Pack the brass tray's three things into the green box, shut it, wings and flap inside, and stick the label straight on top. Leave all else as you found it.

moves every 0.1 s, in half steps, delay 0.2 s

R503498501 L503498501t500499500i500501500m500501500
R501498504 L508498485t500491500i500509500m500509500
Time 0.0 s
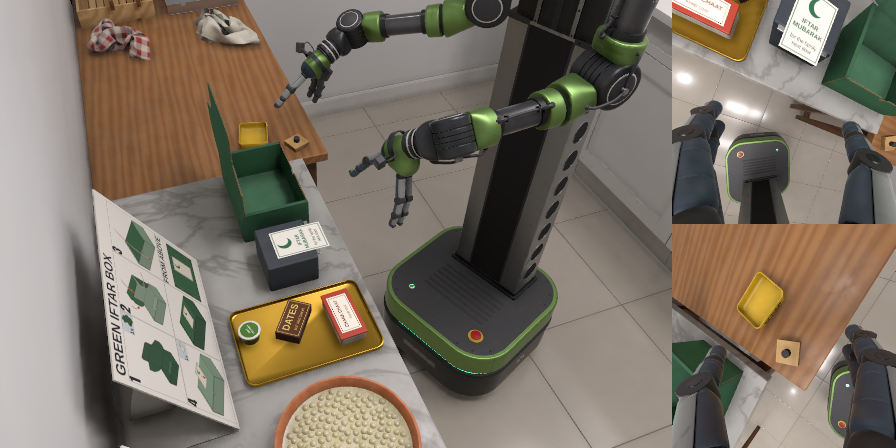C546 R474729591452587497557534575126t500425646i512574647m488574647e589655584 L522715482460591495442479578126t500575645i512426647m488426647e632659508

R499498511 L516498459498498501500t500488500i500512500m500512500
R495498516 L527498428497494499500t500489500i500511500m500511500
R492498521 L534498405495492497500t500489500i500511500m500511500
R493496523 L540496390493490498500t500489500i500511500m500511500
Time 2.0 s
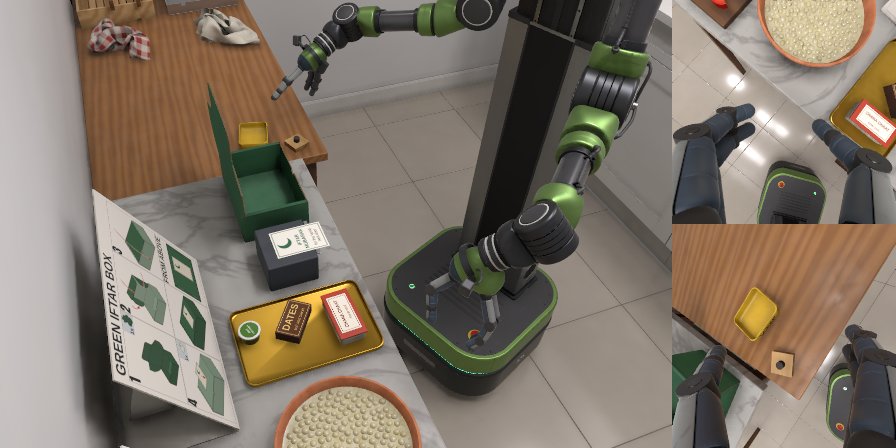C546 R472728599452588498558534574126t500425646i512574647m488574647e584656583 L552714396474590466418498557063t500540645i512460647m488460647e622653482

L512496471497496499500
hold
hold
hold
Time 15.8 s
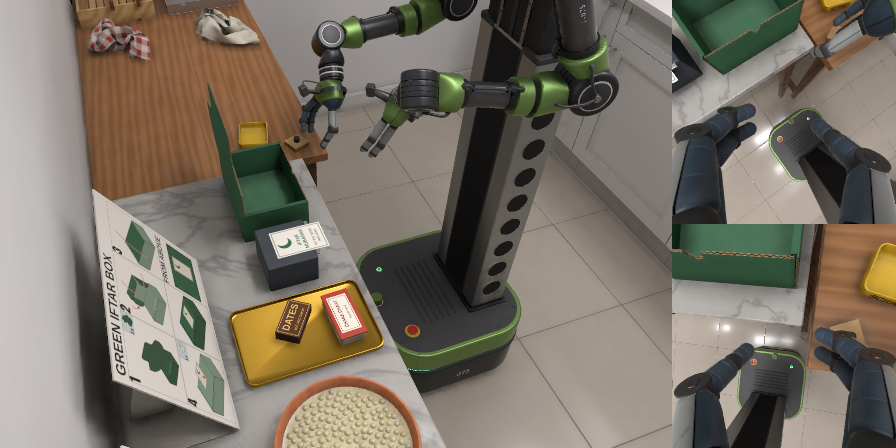C546 R490734557471592475445505584066t500458645i512541647m488541647e575669620 L522710523457589517533498594061t500540645i512461647m488462647e625665511

R606564483508458498500
R603570486508458498500
R600576491508458498500
R597580494508458498500
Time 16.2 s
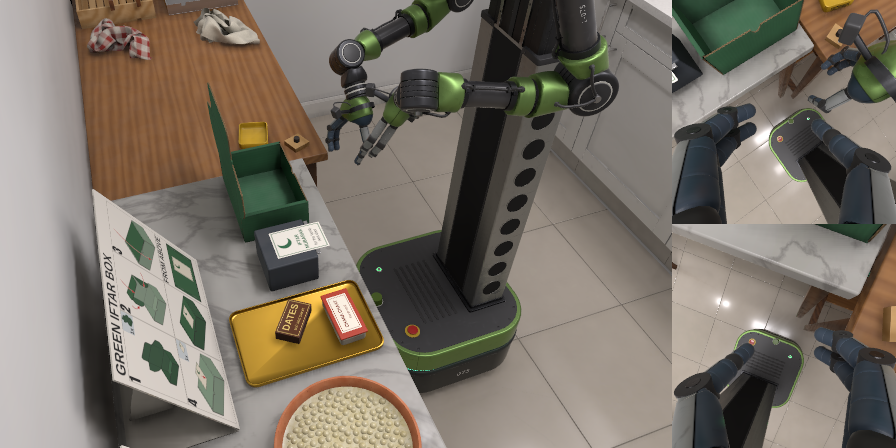C546 R510745552478594473426502567066t500458645i512541647m488541647e575668628 L522710523457589517533498594061t500540645i512461647m488462647e625665511

R591582496508460498500
R577572498505466496500
R558558498503472497500
R535534499501482497500
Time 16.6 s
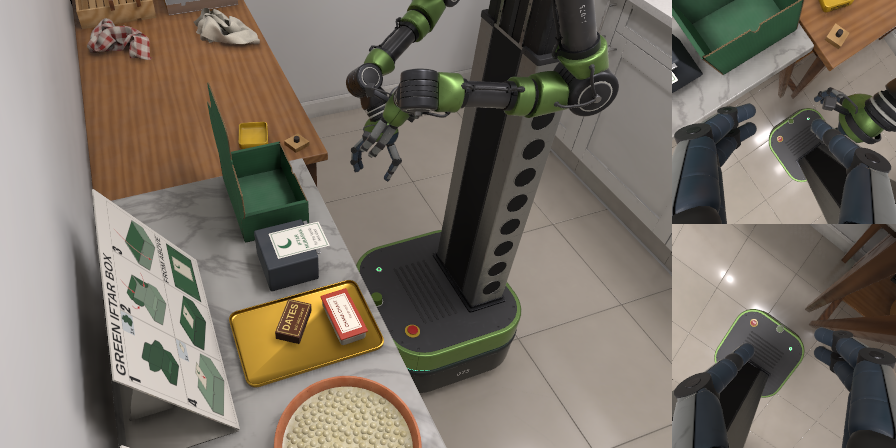C546 R527759551486595474411500546066t500458645i512541647m488541647e568668634 L522710523457589517533498594061t500540645i512461647m488462647e625665511

hold
hold
hold
R500500500
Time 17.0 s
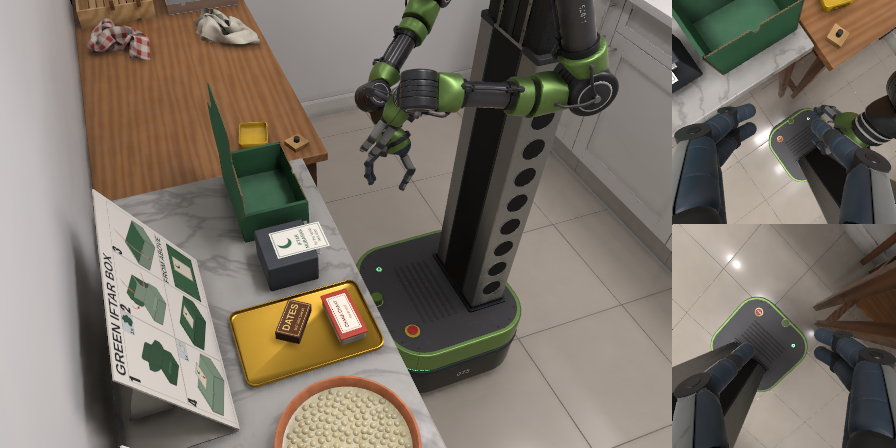C546 R535767551491596474406500534066t500458645i512541647m488541647e564669634 L522710523457589517533498594061t500540645i512461647m488462647e625665511

hold
hold
hold
L499500498
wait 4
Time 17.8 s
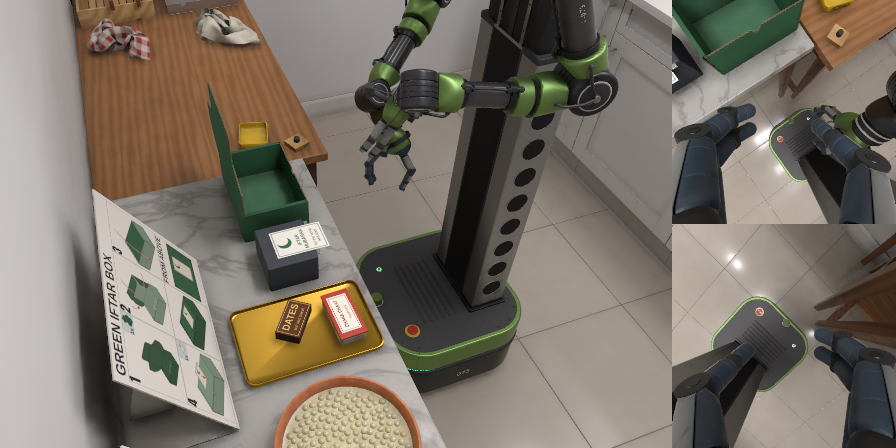C546 R535767551491596474406500534066t500458645i512541647m488541647e564669634 L522710523457589517533497594061t500540645i512461647m488462647e625665511

R500502500 L502502499
R500508500e498510501 L502508499e503508501
R500516500e500518500 L502518499e503518501
R500526500e501528502 L500526500e500528500
R500532500e501534502 L500532500e500534500
R500540500e500540500 L500538500e500540500
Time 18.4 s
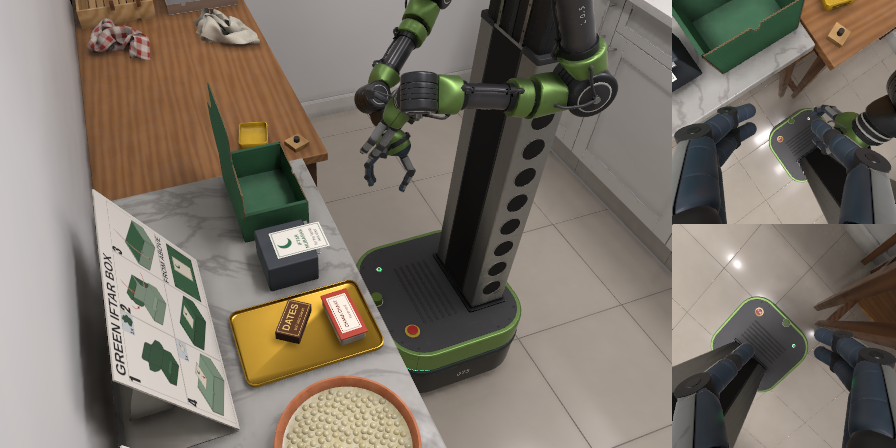C546 R535768551491596474406500534066t500458645i512541647m488541647e564670633 L522711523457589517533498594061t500540645i512461647m488462647e625666511

R500546500e498546501 L500546500e502544499
R500554500e497550499 L500554500e502548499
R500560500e497552497 L500560500e502550499
R500558500e497552497 L501558502e502550499
